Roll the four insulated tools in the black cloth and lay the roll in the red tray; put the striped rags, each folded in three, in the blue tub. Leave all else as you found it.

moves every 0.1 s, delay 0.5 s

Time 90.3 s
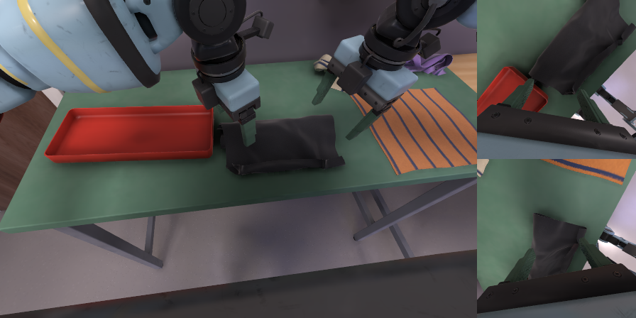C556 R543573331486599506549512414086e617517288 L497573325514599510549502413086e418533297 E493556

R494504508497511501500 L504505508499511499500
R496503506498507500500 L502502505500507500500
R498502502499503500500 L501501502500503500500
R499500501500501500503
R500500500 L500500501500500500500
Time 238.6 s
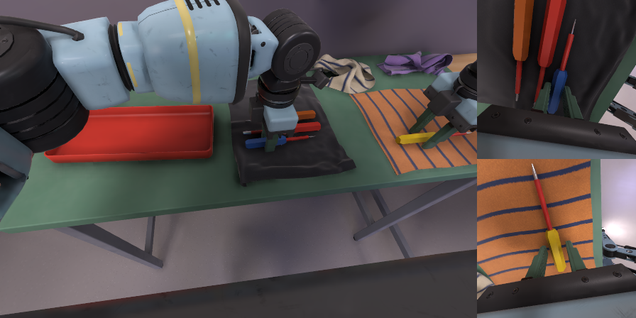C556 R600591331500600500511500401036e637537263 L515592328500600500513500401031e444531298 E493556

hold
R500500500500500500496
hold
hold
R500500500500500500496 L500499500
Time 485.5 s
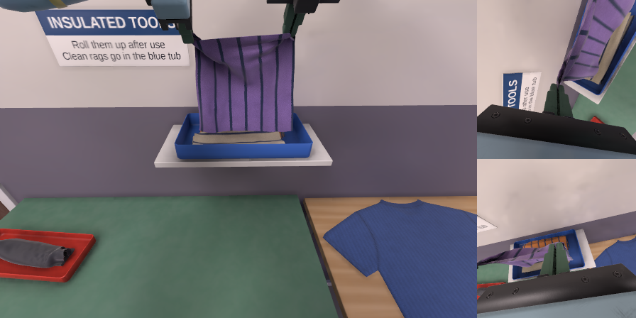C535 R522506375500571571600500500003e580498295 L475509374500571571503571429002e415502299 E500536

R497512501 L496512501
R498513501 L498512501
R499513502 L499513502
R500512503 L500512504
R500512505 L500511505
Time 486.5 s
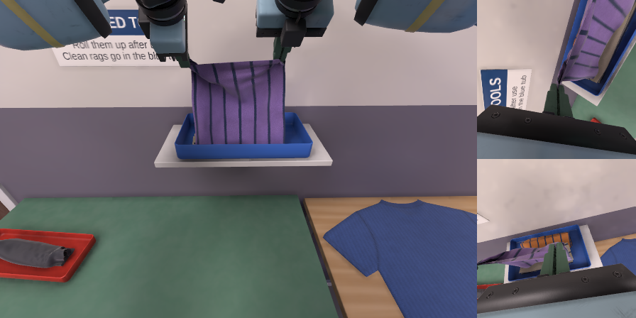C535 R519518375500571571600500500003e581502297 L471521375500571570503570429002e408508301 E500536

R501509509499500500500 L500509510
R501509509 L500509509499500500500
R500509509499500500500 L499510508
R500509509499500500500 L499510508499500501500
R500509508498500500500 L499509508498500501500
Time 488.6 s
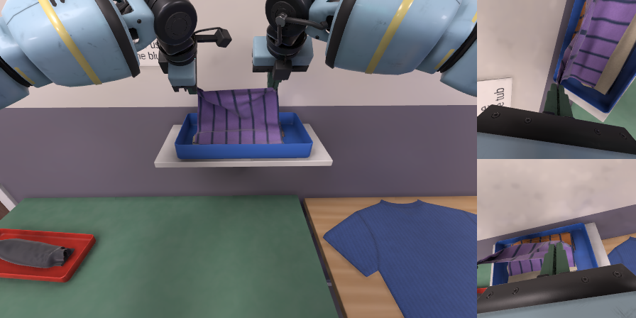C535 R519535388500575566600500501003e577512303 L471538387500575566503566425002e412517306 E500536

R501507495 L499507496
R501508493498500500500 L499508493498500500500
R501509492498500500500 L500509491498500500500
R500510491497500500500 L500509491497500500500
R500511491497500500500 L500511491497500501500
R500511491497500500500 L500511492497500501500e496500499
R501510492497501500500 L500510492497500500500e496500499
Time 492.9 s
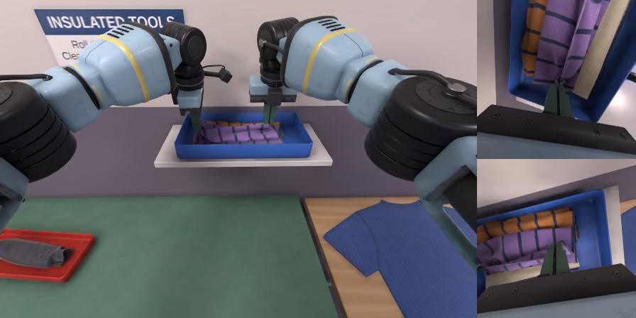C535 R519564390499598521600500501003e551525310 L471565387500598521503521402002e429527312 E500536

hold
L500500500499500499500
R501499501500500500513 L500500501500500499514
R500499501502500500500 L499500504502500500500
R499499501503499500515 L499499506503500500512
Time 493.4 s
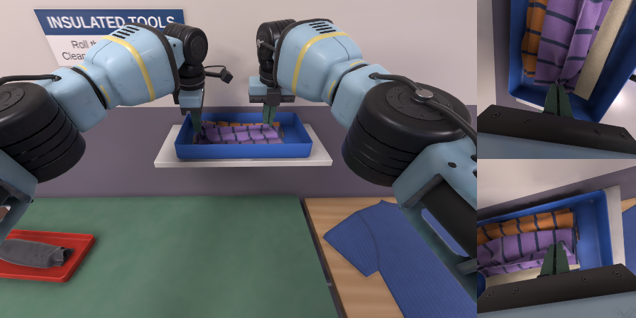C535 R519564391500598519600500500003e543527309 L471565387499598520502520402002e432528312 E500536

R501499501503500500500 L500499505504500500500
R500499501503500500500 L501499503
hold
R500498501501500501500 L500498503501500500500
R500496502503500501500 L501496506503500500500
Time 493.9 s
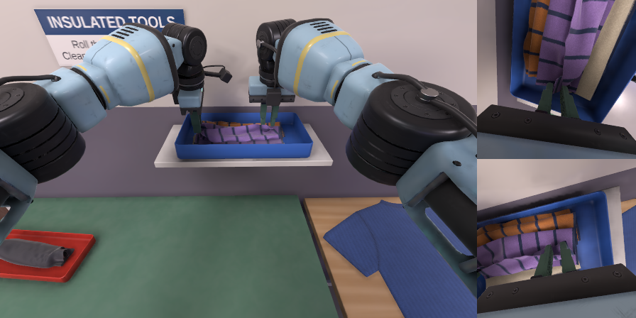C535 R519564391500598521600500500019e545527309 L471565388500598521503521402018e433528312 E500536

R501493503504500500500 L501494508505500501500
R501491504504500500500 L500492509505500501500
R499489504505500500500 L499489508505500500500
R499488503506500500500 L499486506506499500500
R500487501507500500500 L500484503507500500500e489489497
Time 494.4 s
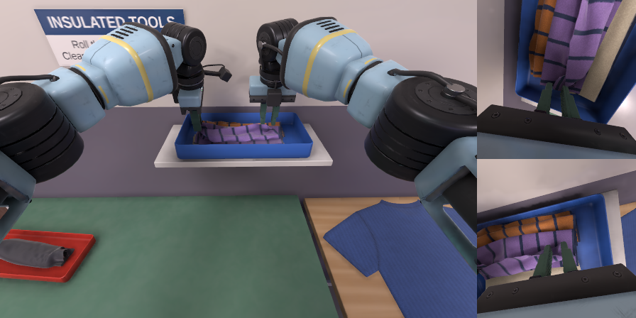C535 R519563392500597525600500500019e552526310 L471564390500597525503525403018e432528312 E500536

R501486499507500500500 L500483499507500500500
R501489498505500500500 L500486498506500500500
R500494499 L500493499
hold
hold
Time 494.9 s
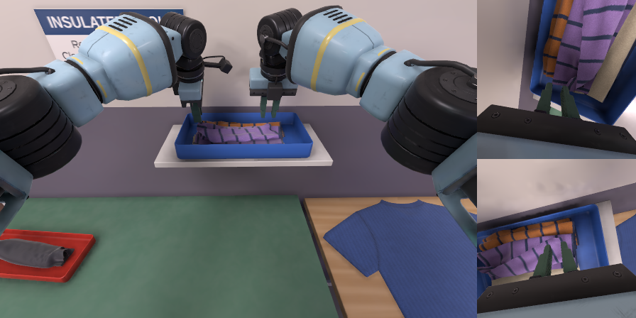C535 R519557394500594535600500500019e556523309 L471558394500594535503535406018e432526312 E500536

hold
L500500499499502500500
L500500498498505501503
L500502497497508503500
L500503497496510504500
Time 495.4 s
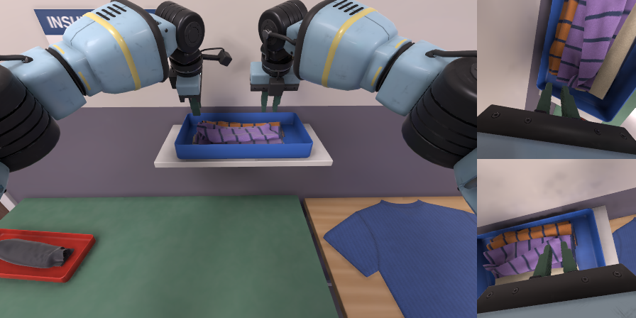C535 R519554393500592540600500500019e561520309 L471554393500591541503541409018e427522310 E500536

L501503497495512504500
L501502497495513504504
L501502496495513504500
L500502496495513504500
L500503496494513504500
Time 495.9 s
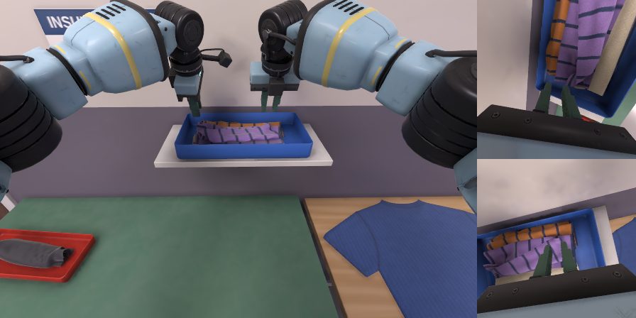C535 R519554393500592540600500500019e561520309 L471554393500593538494538408021e428522310 E500536

L501503497495513503503
L501504497495513503500
L500505497495512504500
L500507497495512504500
L500509498496512503500
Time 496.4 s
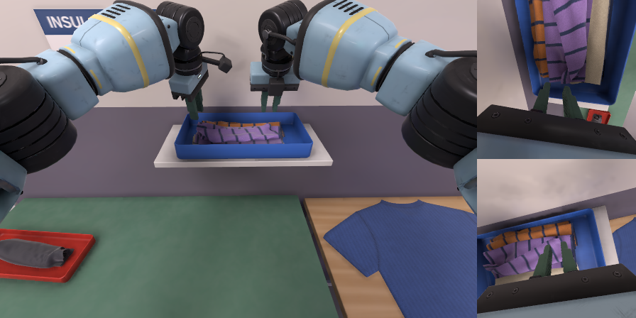C535 R519554393500592540600500500019e561520309 L471556391501596529469528409025e432523311 E500536

L500508498497509502500
L500505499498506501500
hold
hold
L500500500
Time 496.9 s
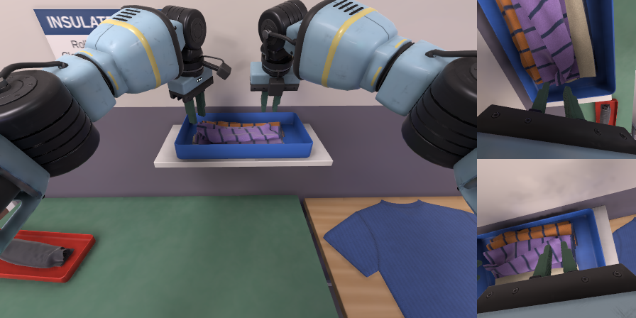C535 R519554393500592540600500500019e561520309 L472558389500598520446517417028e439524311 E500536

hold
L500501500
L500504501
L499507502
L499509503
L499509502
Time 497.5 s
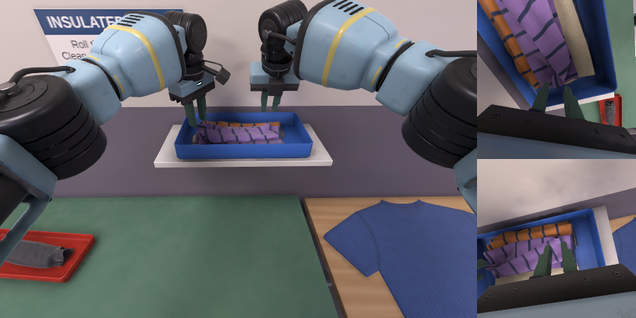C535 R519554393500592540600500500019e561520309 L472560389500598518440514421028e441525311 E500536

L500507502
L500505501
hold
L500501500
hold
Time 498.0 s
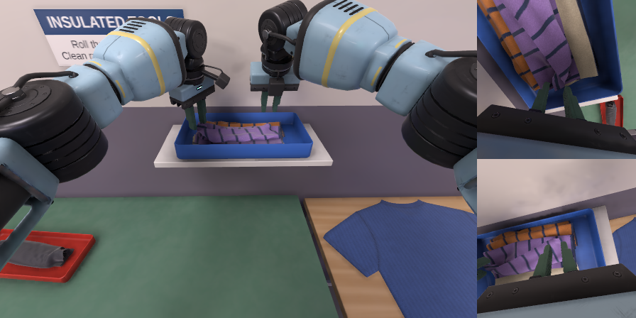C535 R519554393500592540600500500019e561520309 L471563390500598518440514421028e441527312 E500536

L500500501500500500495
hold
L500500500
hold
L500500500500500500495
hold
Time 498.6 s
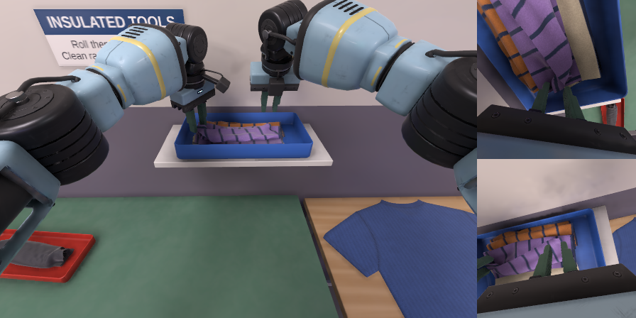C535 R519554393500592540600500500019e561520309 L471565390500598518440514421028e441528312 E500536

hold
hold
L500500500500500500495
hold
hold
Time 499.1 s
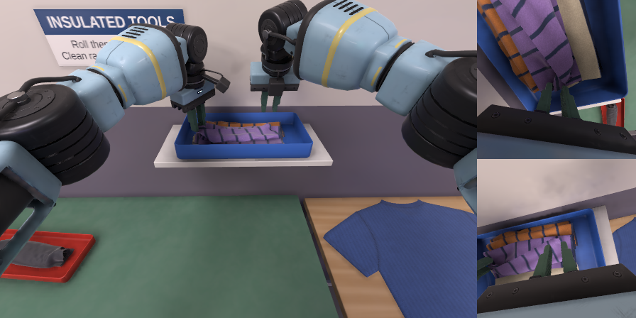C535 R519554393500592540600500500019e561520309 L471565390500598518440514421018e441528312 E500536

hold
L500500500500500500494
L500500500500500500494
L500500500500500500495
hold
hold
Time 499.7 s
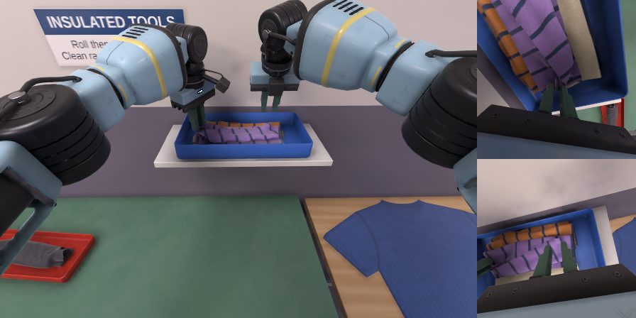C535 R519554393500592540600500500019e561520309 L471565390500598518440514421013e441528312 E500536

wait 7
L499499500
L498498501501499500500
L497497502502498500500
L496496503503498499500
L495495503503497499500
L495495503503496499500
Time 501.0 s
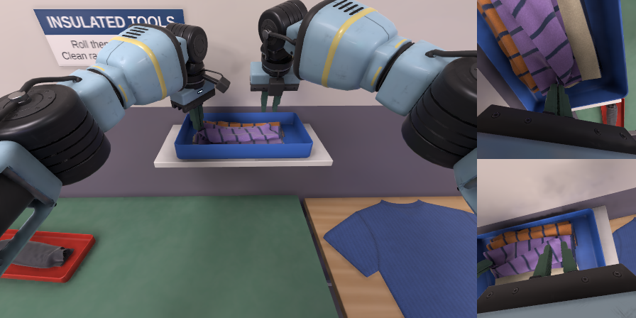C535 R519554393500592540600500500019e561520309 L471565390500598518440514421001e441528312 E500536

L496495504503496499500
L497494504503496499500
L498494503503495499500
L498494503503494499500
L498496502502495499500
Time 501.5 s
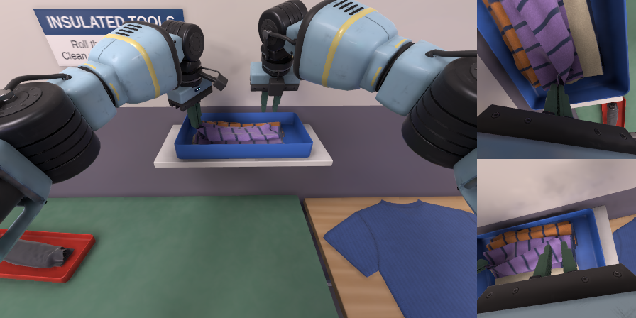C535 R519554393500592540600500500019e561520309 L470563392500598521443518420001e437527312 E500536

L499497501
L500499501501499500500
hold
L500500500
hold
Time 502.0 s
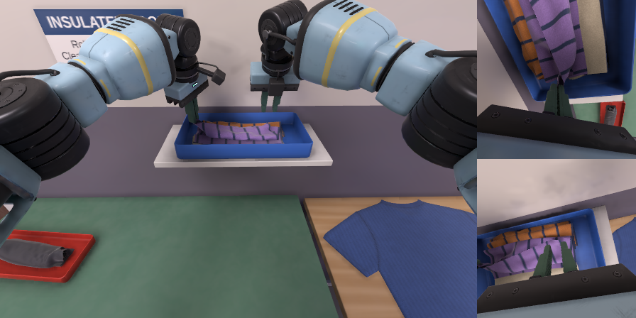C535 R519554393500592540600500500019e561520309 L468560393500596527451523416001e434526312 E500536

hold
R500500500501502501500
R500500500500505503500
R501500501500509504500
R500501501500513505500
R500501500500514506500
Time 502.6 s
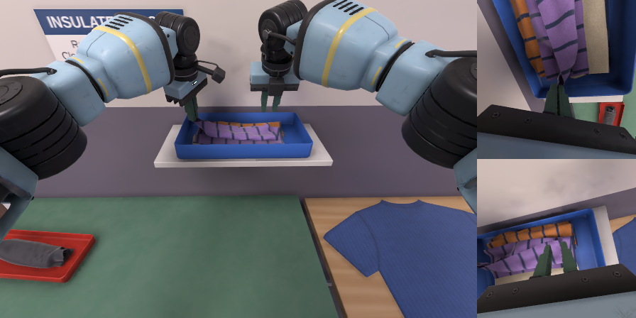C535 R519554393500592540600500500019e561520309 L468560394500596528453525415001e434526312 E500536

R500501500499515506500
R501501500499515506500
R500502500499515506500
R500501500500515506500
R500501500500514507500
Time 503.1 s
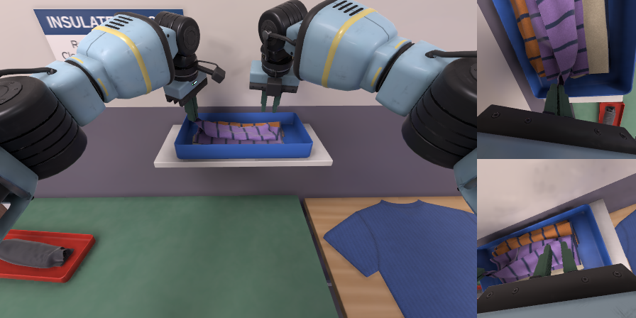C535 R519554393500591540599507485019e561520309 L468560394500596528453525415001e434526312 E500536

R501501501500514507500
R501501501499515506500
R500501500499515506500
R499501500500515506503
R501501500500515506500
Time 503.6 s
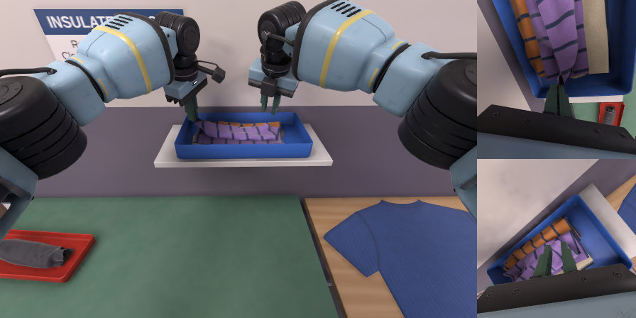C535 R519554393501592539589517458019e560521309 L468560394500596528453525415001e434526312 E500536

R501501500500515506500
R501502501499515506500
R500502501499514506500
R500502501499514506500
R500503500500515506500
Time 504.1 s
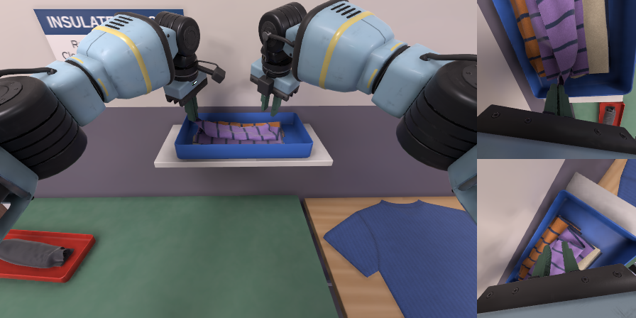C535 R519555393500592539571527435022e560521309 L468560394500596528453525415001e434526312 E500536

R500504500500515506500
R501504501499515506500
R501505502499515506500
R500506502499515506500
R501506502499514506500
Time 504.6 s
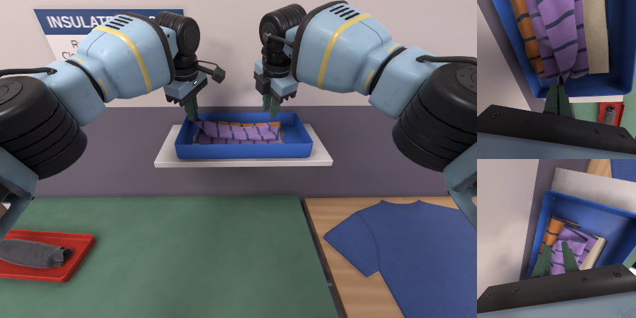C535 R520556394500593537547533418022e559522309 L468560394500596528453525415001e434526312 E500536

R500505501499513505500
R500504501499511504500
R500503501499507503500
R500502500499503501500
R500501500500501500500
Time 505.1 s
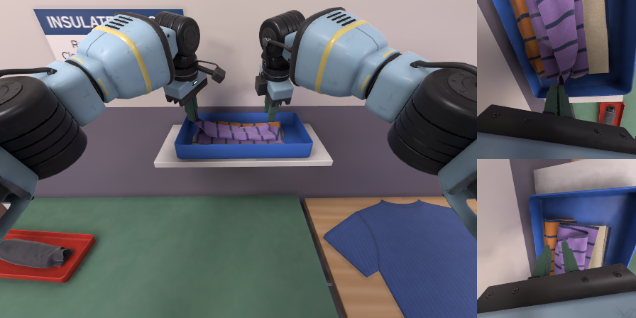C535 R520559394500593536518535408022e558523310 L468560394500596528453525415001e434526312 E500536

hold
hold
R501500500500498499500
R500500500499495497503
R500500501499491494500
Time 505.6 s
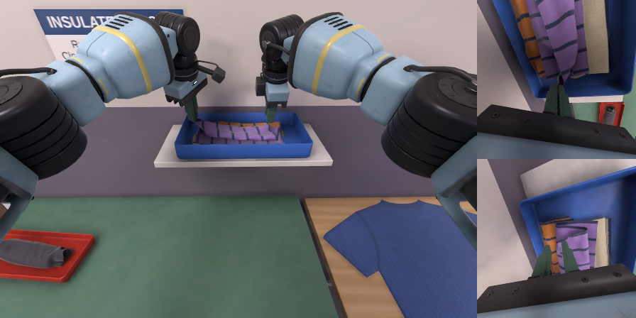C535 R520561395500594534503534406022e557524310 L468560394500596528453525415001e434526312 E500536

R499501501499488492500
R500501501499487491500
R501502501499487491500
R500502501498487491500
R500501501498486491503
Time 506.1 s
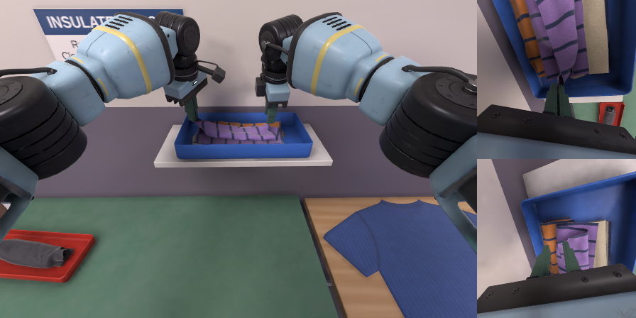C535 R520561395501594534509533406025e556524310 L468560394500596528453525415001e434526312 E500536

R499501501499486491500
R500501501499487491500
R500502501498487491500
R500502501498486491500
R500502501499486491500
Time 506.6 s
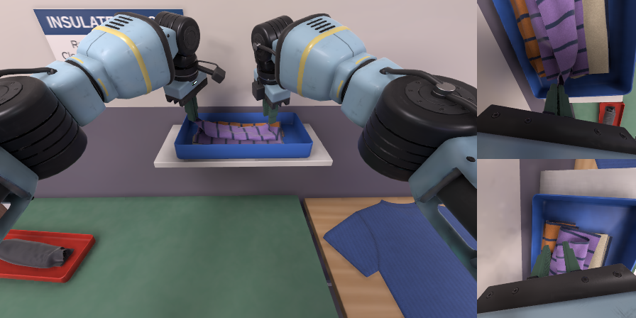C535 R520561395508594532537527411026e548525309 L468560394500596528453525415001e434526312 E500536

R501503501499487491503
R501505501499489492500
R500507500499491494500
R499509500499494496500
R500510500
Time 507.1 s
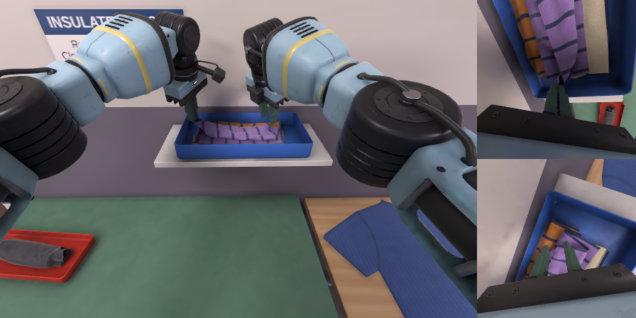C535 R520562396516593533562516423028e541526308 L468560394500596528453525415001e434526312 E500536

R499508499
R500505500
hold
hold
hold
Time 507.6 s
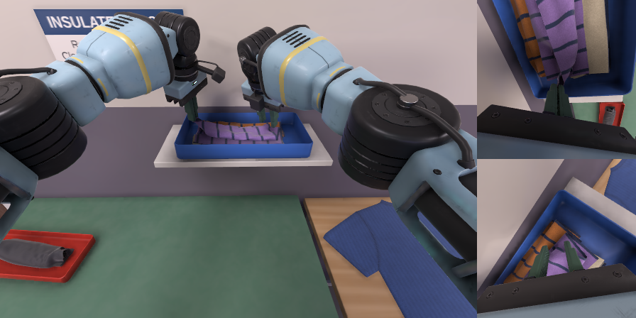C535 R520566396521592534576507435031e541528309 L468560394500596528453525415001e434526312 E500536

R499502499
R499503498500500500494
R500503499
hold
hold
R500500500500500500496
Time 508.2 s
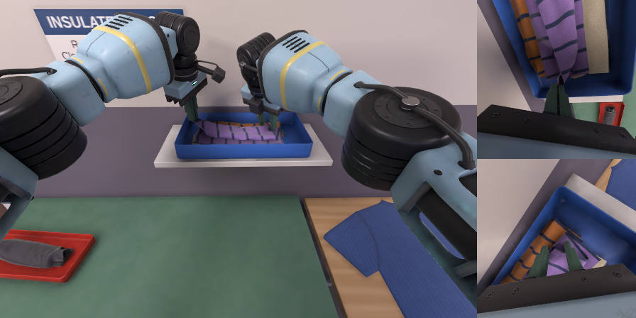C535 R520568396521592534575507435031e543529309 L468560394500596528453525415001e434526312 E500536

hold
R500500500500500500497
hold
R500500500500500500497
hold
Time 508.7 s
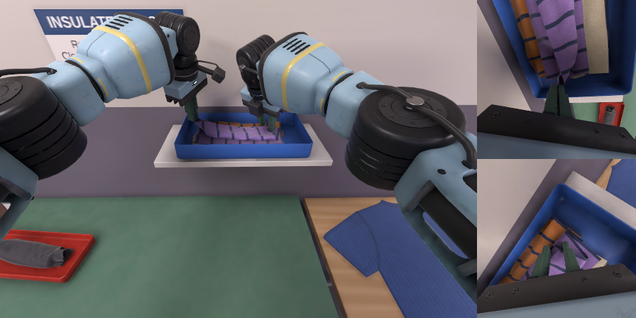C535 R520569396521592534575507435025e544529310 L468560394500596528453525415001e434526312 E500536

R500500500500500500497
hold
R500500500500500500494
R500500500500500500494
hold
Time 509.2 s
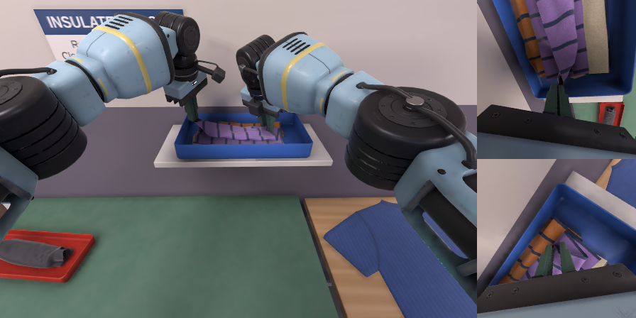C535 R520569396521592534575507435015e544529310 L468560394500596528453525415001e434526312 E500536

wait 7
R501498499501500500500 L500499500500498499500e500496499
R501496499 L501499499501496499500
R502494498501499500500 L502497498502494498500
R502493497502498501500 L502498498503491497500
R503492497502498501500 L502496498504488496500
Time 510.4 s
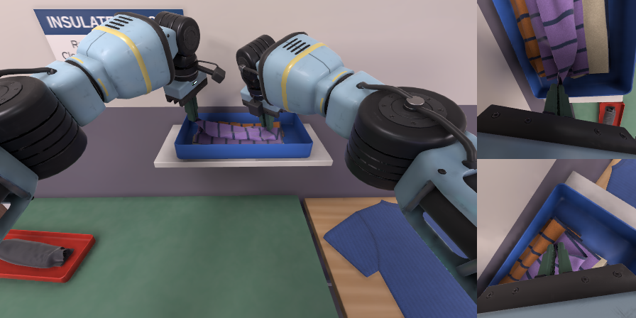C535 R520569396521592534575507435008e544529310 L468560394500596528453525415001e434526312 E500536

R502492496502498500500 L504496497504487496500
R502493496502498500500 L503496497503486495500
R502493497502498500500 L502496497503485494500
R502494497501498500500e510491498 L502495497503484493500
R501495496501497500500e509492498 L502495497502484493500
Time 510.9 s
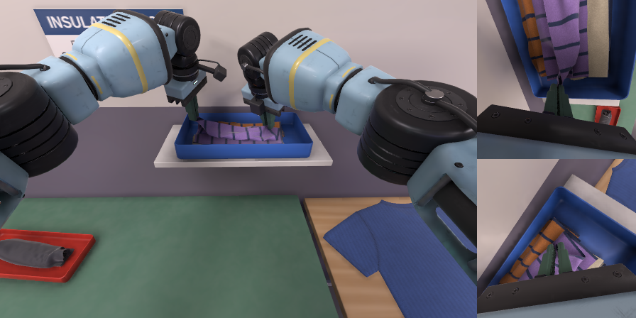C535 R521566395520591536576509436008e550526310 L469559393500595531462528412001e431524311 E500536

R502494496501497500500e512494498 L502496497502485494500
R503492495501497501500 L503495497502485494500
R503495495501497500500 L502498497502484493500
R502492496502497500500 L502495498503484493500e494495497
R502492495501497500500 L502495497502485493500
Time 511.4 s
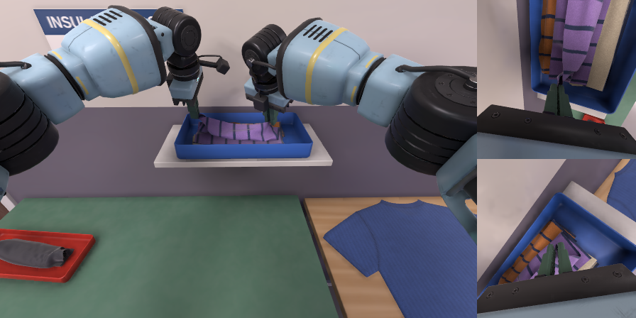C535 R521562393518590541579511440008e557522309 L470557391501593536490536407001e425524311 E500536

R502492494501497500500 L502496496502485493500
R503494495501497500500 L502498497502485494500
R502493496502497501500 L502497498502484494500
R502492496502497501500 L502495498502484493500
R503492495501497500500 L502496497503485493500
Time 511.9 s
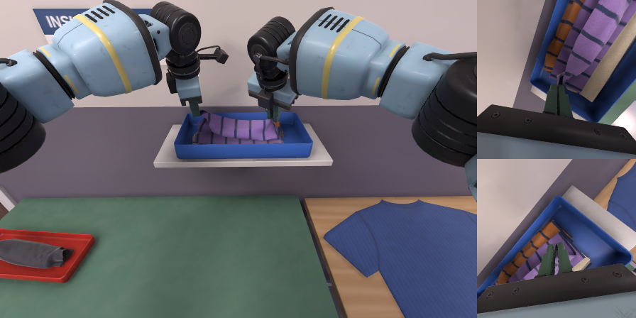C535 R523559391516588544582513445008e564519308 L471554390502591540522539410001e422522310 E500536

R502493495501497500500 L502496497503485494500
R502494495501497500500 L502496497502486494500
R502495497501498500500 L502497498501489495500
R502497498501499500500 L501498499501493497500
R500498499500499500500
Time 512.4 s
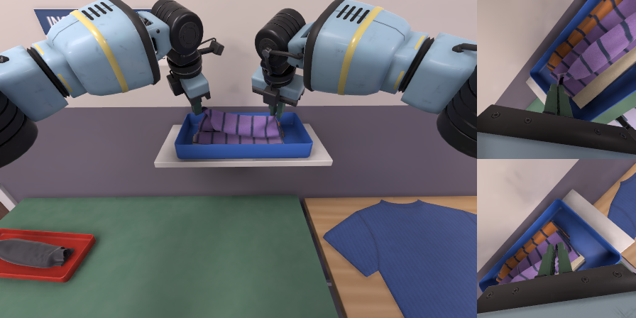C535 R524555388512587548585515450008e570517307 L472552388501590544551537422001e420522309 E500536

L500500499500499500500
hold
hold
hold
R500500499 L500500500500498498500
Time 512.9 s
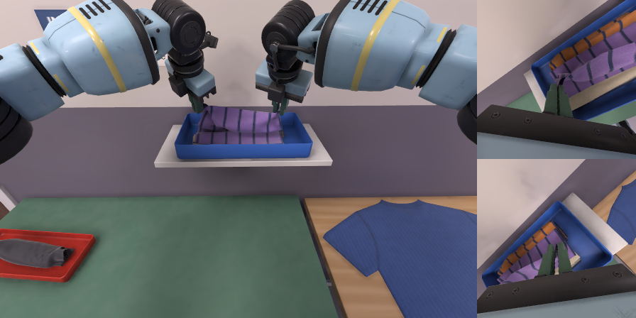C535 R525552386510586550587516454008e574515306 L473551387500588547570533437001e419521309 E500536

R500500498 L500500499500495496500e497497499
R500499497501500500500 L500499497500491494500
R501499496 L500498496500489491500
R501497496 L500498496500488490500
R500498496 L500499496499487490500
